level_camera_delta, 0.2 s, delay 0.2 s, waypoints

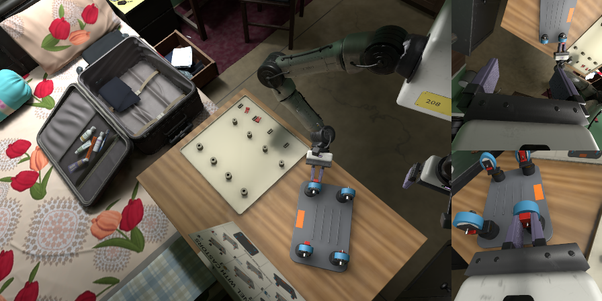R 169 1218 441, -22 34 -92, -97 0 23, 17. L 364 773 238, 0 100 0, -88 0 48, 94. Base. Camera 1299, -14 89 43, 99 15 0

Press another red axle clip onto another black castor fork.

R500499499500500500512 L500500500 B500500500
